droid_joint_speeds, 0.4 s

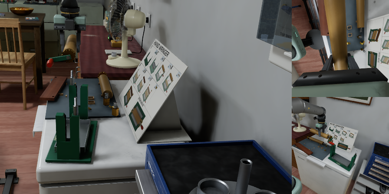R joints 21 11 24 95 -4 75 -82, 501 -1 247, 0 0 -100, 100 -7 0, 43. Torso joints 458. Base. Camera 489 -1316 563, 21 91 -36, 98 -21 6

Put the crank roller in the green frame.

[0.36, 0.09, -0.24, -0.18, 0.02, 0.09, -0.55, 0.70, 0.000, 0.000, 0.000, 0.000]
